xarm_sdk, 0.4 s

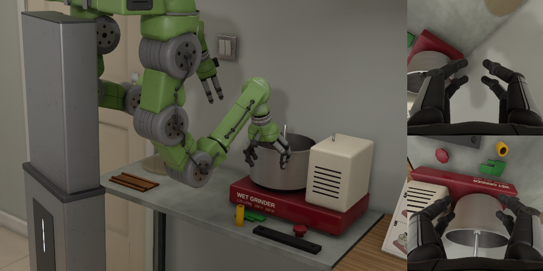R 499 -128 207, 35 8 -93, -47 88 -10, 84, tips 18 -50 146, 18 50 147, -18 50 147, -18 -50 147. L 542 209 340, 42 2 -91, 43 88 21, 26, tips 19 21 147, 18 -21 147, -18 -21 147, -18 21 147. Base. Camera -639 -1288 784, 58 76 -30, 80 -60 3
right.set_servo_cartesian([499.2, -127.9, 206.9, -173.9, 20.3, -149.7])
right.set_gripper_position(566)
right.move_thumb(18.1, -50.1, 146.3)
right.move_index(18.4, 50.0, 146.7)
right.move_middle(-18.4, 50.4, 147.0)
right.move_ring(-18.4, -50.1, 146.7)
left.set_servo_cartesian([541.7, 209.4, 339.5, 166.7, 21.2, 149.0])
left.set_gripper_position(175)
left.move_thumb(18.5, 21.0, 146.6)
left.move_index(18.4, -21.0, 146.9)
left.move_middle(-18.4, -20.9, 146.8)
left.move_ring(-18.4, 20.5, 146.6)
base.move(0.0, 0.0, 0.0)

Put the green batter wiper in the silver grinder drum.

right.set_servo_cartesian([474.1, -93.5, 102.3, -180.0, 4.1, -165.4])
right.set_gripper_position(569)
right.move_index(18.4, 50.3, 146.7)
right.move_middle(-18.4, 50.7, 146.9)
right.move_ring(-18.4, -50.4, 146.7)
left.set_servo_cartesian([543.7, 210.6, 338.7, 166.7, 21.5, 148.9])
left.set_gripper_position(178)
left.move_thumb(18.5, 21.2, 146.7)
left.move_index(18.4, -21.3, 146.9)
left.move_middle(-18.4, -21.2, 146.8)
left.move_ring(-18.4, 20.7, 146.9)
base.move(-0.1, -0.1, 0.0)
